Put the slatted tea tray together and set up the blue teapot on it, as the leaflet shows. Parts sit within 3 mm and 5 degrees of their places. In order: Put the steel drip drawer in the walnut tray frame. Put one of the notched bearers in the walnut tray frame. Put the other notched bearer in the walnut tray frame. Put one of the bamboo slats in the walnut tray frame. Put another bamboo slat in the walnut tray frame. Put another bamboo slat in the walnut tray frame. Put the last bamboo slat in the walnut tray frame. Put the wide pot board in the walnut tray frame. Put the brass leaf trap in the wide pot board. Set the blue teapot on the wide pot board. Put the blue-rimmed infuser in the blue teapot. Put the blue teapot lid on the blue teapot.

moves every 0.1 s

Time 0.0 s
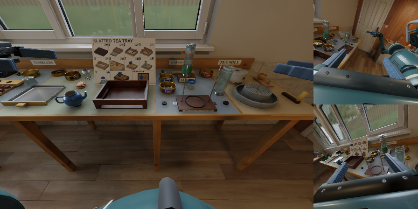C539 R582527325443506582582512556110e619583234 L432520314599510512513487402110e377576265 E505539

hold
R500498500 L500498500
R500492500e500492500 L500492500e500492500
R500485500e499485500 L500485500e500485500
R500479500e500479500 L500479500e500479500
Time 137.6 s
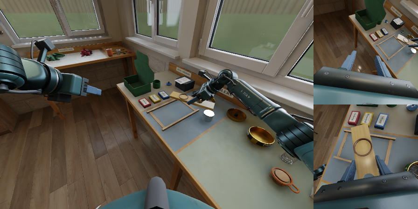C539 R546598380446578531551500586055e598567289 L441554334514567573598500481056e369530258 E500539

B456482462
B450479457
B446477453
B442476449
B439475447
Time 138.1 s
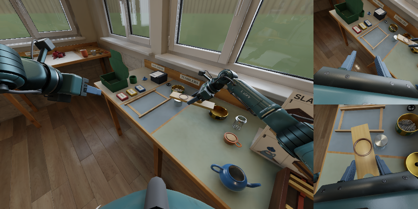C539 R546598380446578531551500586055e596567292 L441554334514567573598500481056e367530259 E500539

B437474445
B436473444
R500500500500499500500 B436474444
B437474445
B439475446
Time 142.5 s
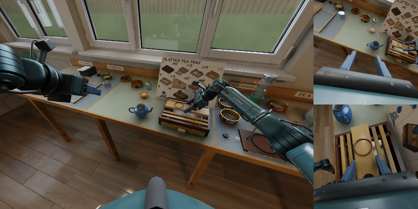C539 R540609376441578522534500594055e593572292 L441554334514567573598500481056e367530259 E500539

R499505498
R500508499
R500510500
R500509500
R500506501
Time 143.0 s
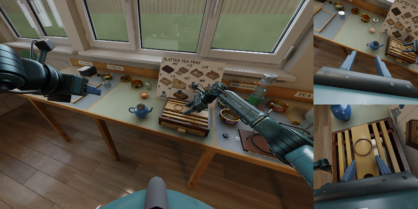C539 R540613375441578522534499594055e593573291 L441554334514567573598500481056e367530259 E500539

R501502502
R500501499
R499500496
R500501499
R500501502
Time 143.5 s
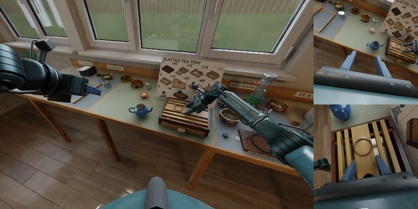C539 R540614375441578522534499594055e593574291 L441554334514567573598500481056e367530259 E500539

R500501501
hold
R501501499
hold
hold
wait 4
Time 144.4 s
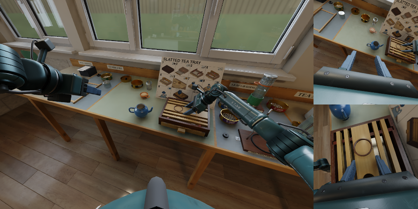C539 R540615375441578522534499594055e592574291 L441554334514567573598500481056e367530259 E500539

R500500500500500500510
R500500500500500500504
R500494500
R500484500
R501475496500503500500
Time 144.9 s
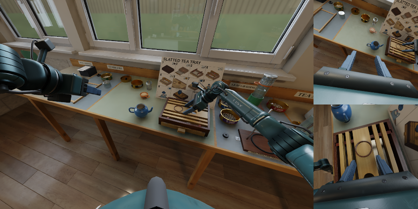C539 R540610375441578522535499594059e593573291 L441554334514567573598500481056e367530259 E500539

R502471489501507501500
R505470484502512501500
R507470480502515502500
R507469477502516503500
R507469476502517503500
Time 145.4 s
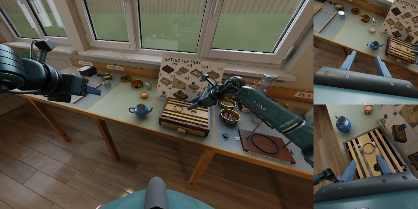C539 R543593365447575540558497582059e607570281 L441554334514567573598500481056e367530259 E500539

R507469476501517502500
R507469476501517502500
R507469476502517502500
R508470476502517502500
R508469477502517502500
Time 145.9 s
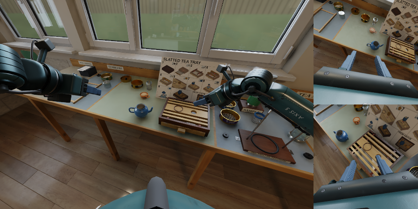C539 R547578353459572556579497561059e618563271 L441554334514567573598500481056e367530259 E500539

R508469477501517503500
R509469476501517503500
R509470476502517502500
R508471477502517502500
R508473478501516502500
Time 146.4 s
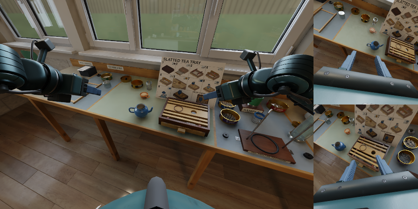C539 R552559338478568570595499530059e622556267 L441554334514567573598500481056e367530259 E500539

R507476481501513501500
R504483486501509501500
R502490492500505501500
R501496497500502500500
hold
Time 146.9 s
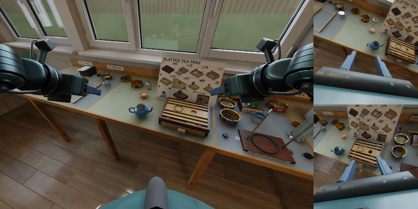C539 R553553333487567573598500518059e622553269 L441554334514567573598500481056e367530259 E500539

hold
hold
R500496500e499497501 L500496500e500496500
R500489500e499490501 L500489500e500488500
R500481500e500482501 L500481500e500482500
R500476500e499479503 L500476500e500480501
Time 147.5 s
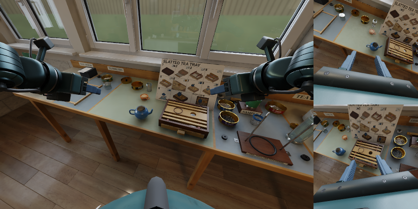C539 R553552333486567573598500518059e621554269 L441552334514567573598500481056e368530259 E500539

R500476500e499479503 L500476500e500480501
R500481501e500481500 L500481500e500481500
R500483500e500482499 L500483500e500482500
R500481500e500481500 L500482500e500481500
R500480500e500480500 L500480500e500480500
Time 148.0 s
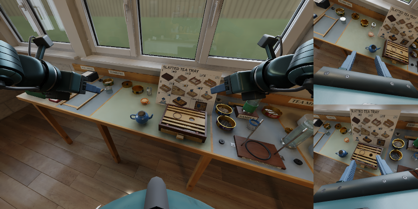C539 R553551333486567573598500518059e621554270 L441552334514567573598500481056e368530259 E500539

R500481500e500481500 L500480500e500480500
R500482500e500481499 L500481500e500481500
R500485500e501481497 L500485500e499482499
R500492500e501487497 L500493500e499488499
hold
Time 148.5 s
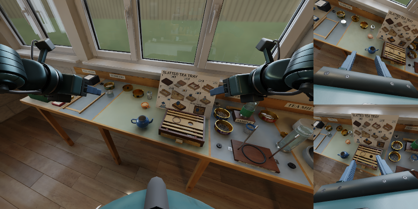C539 R553553333487567573598500518059e622553269 L441554334514567573598500481056e367530259 E500539

L500500500
hold
hold
hold
B501499497
B503496490
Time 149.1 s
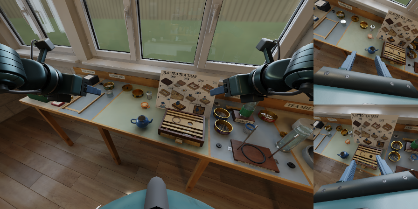C539 R553553333486567573598500518059e622553269 L441553334514567573598500481056e368530259 E500539

B505492481
B507488471
B509485462
B511482454
B512478447
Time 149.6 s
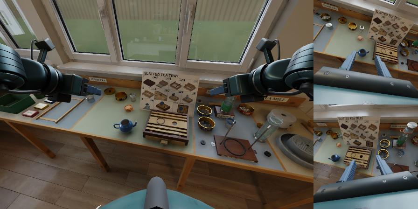C539 R553553333487567573598500518059e620553271 L441554334514567573598500481056e366530256 E500539

B514475440
B515473434
B516471429
B516469425
B517468422
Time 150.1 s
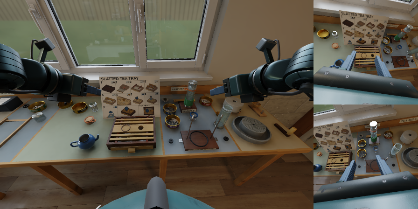C539 R553553333486567573598500518059e619553271 L441554334514567573598500481056e365530254 E500539

B517468421
B517468420
B517467420
B517468422
B517469425
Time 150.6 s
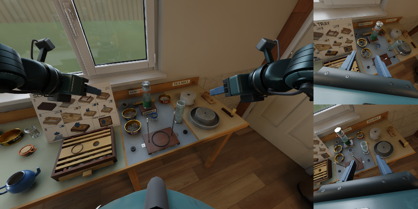C539 R553553333486567573598500518059e621553269 L441553334514567573598500481056e367530259 E500539

B516471428
B515472433
B514475438
B513478445
B511481452
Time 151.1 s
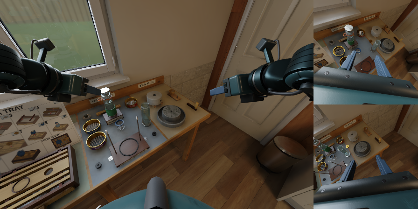C539 R553553333486567573598500518059e619553270 L441553334514567573598500481056e366530256 E500539

B509484460
B507487469
B505491478
B503495487
B503499494
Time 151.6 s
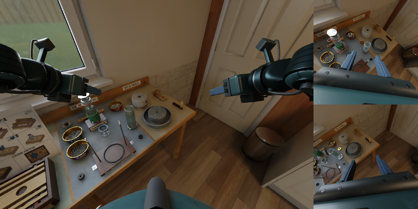C539 R553553333486567573598500518059e621553269 L441553334514567573598500481056e367530259 E500539

B512500492
B526499482
B540498472
B550497465
B555496462
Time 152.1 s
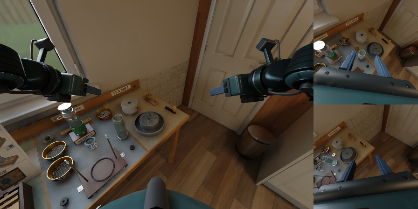C539 R553553333486567573598500518059e621553268 L441553334514567573598500481056e367530254 E500539

B553496463
R501500500 B545497468
B532499477
B516500488
hold
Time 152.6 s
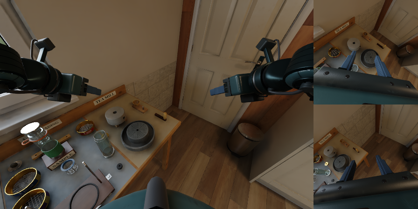C539 R553553333486567573598500518059e622553268 L441554334514568572598500481056e367529258 E500539

hold
hold
hold
hold
hold
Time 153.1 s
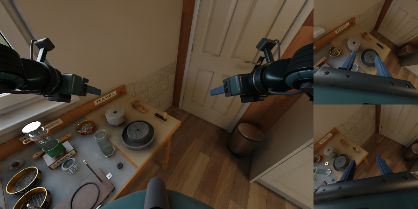C539 R554553333486567573598500518059e622553269 L441553334514567573598500481056e367530259 E500539

L500502500500501500478
L497512504498504501500
L494523509497508502500
L491535513495513503500
L490543516494516504500
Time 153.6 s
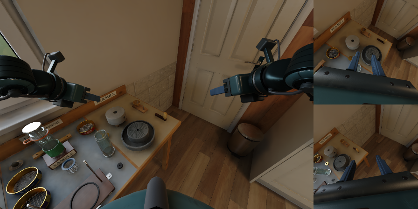C539 R553553333486567573598500518059e622553269 L438565338522572566594502466034e366533257 E500539

L488546517494517505500
L488546517494517505500
L488547517494517505500
L488547517494517505500e506504515
L488546516494517505500
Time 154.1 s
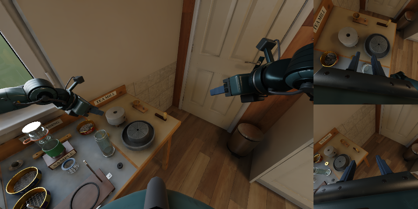C539 R553553333486567573598500518059e622553269 L432591348533582547578504438034e368538261 E500539

L487546516494517505500
L487548516494517504500
L488547515494517504500
L489546513495515504500
L490544512496513504500
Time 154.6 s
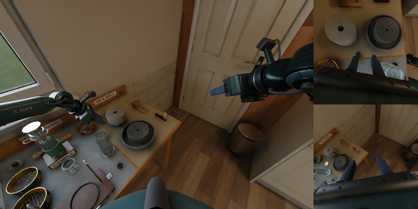C539 R553553333486567573598500518059e622553269 L425617356538589527556501417034e374545274 E500539

L492543510497510504500
L494541507498507503500
L496535504499504501500
L498527502
L499515500500501501500
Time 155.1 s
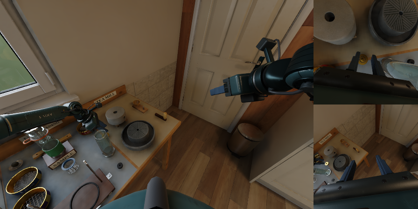C539 R553553333486567573598500518059e622553269 L423636359538590520548500412034e381554282 E500539

L499505500
Le501496502
hold
hold
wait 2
L495507498500499500500
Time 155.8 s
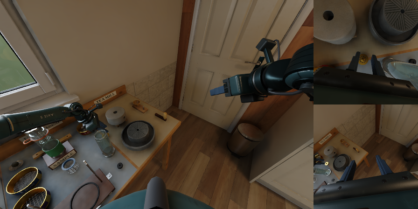C539 R553553333486567573598500518059e622553269 L423636359537591520547500412034e382554283 E500539

L491515497
L493518498
L498517500
L500516500
L500515500
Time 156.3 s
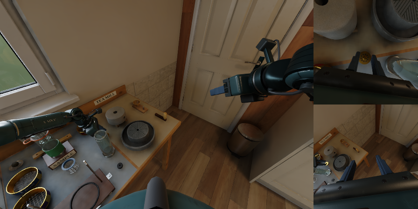C539 R553553333486567573598500518059e622553269 L421645358537591520548500412034e383559283 E500539

L500509500
L500503500
hold
L500499500500500500495
hold
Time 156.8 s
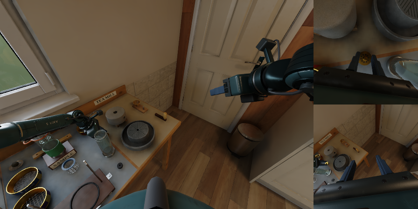C539 R553553333486567573598500518059e622553269 L421648358537591520548500412029e384560283 E500539

L500500500500500500495
hold
L500500500500500500495
hold
L500500500500500500495
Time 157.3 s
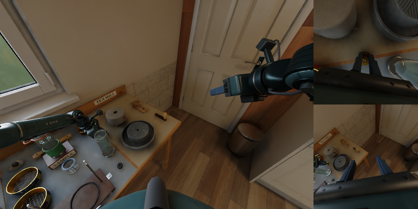C539 R553553333486567573598500518059e622553269 L421647358537591520548500412019e384560283 E500539

hold
L500500500500500500495
hold
L500500500500500500497
hold
L500500500500500500497
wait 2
L500490500
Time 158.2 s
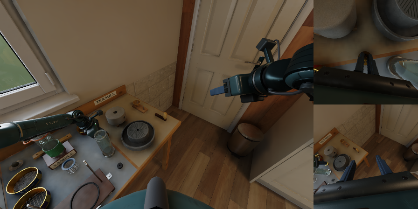C539 R553553333486567573598500518059e622553269 L421647358537591520548500412011e384560283 E500539

L500479500
L501472501
L503471500
L506470500500499500500
L508469500
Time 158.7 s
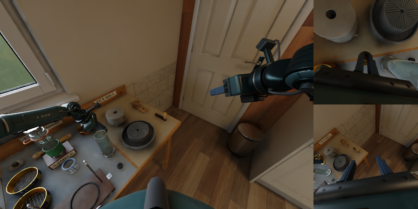C539 R553553333486567573598500518059e622553269 L422633358537591521549500413011e380553281 E500539

L512466500500498499500
L516465500499497499500
L519465500499497500500e499481501
L522464500500497500500
L526463500500497500500
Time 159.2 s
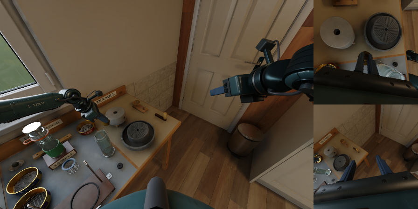C539 R554553333486567573598500518059e622553269 L431614358536591522553500415011e379544280 E500539

L528462500500496500500
L529463501500495500500
L527466500500496500500
L522474500500497500500
L516482500
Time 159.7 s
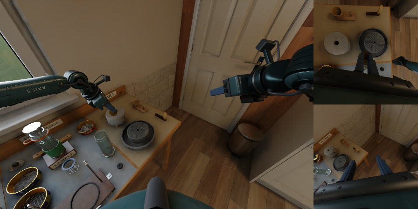C539 R553553333486567573598500518059e622553269 L445596358534591525559500420011e381536284 E500539

L508490500499499499500
hold
hold
hold
B498500503
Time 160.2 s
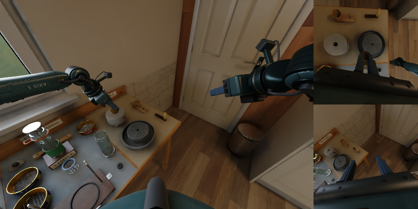C539 R553553333486567573598500518059e622553269 L447593358534591525560499420011e382535285 E500539

B495501513
B490501528
B485501542
B480502553
B477502562
